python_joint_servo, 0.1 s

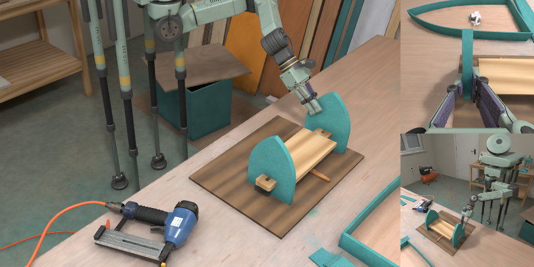R joints -70 103 90 110 119 58 -63, 857 144 136, 72 13 -68, 17 -99 0, 15. Torso joints 608. Base. Camera 1542 -860 884, -64 49 -59, 62 79 0
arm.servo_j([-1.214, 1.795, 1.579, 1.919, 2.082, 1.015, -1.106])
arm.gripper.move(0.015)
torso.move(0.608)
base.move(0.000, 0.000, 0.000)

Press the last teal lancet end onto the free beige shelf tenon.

arm.servo_j([-1.202, 1.796, 1.580, 1.918, 2.086, 1.022, -1.115])
arm.gripper.move(0.000)
